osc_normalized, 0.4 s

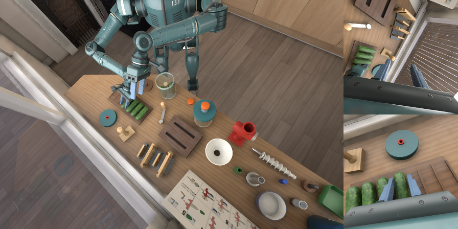R 538 -275 33, 47 -43 -77, -66 -75 2, 35. L 609 -79 314, 64 -26 -73, 70 -19 69, 53. Base. Camera 906 170 885, -33 -15 -93, -7 99 -14

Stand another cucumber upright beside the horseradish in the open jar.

[0.000, 0.000, 0.000, 0.000, 0.000, 0.000, 0.54, 0.000, 0.000, 0.000, 0.000, 0.000, 0.000, 0.04, 0.000, 0.000, 0.000]
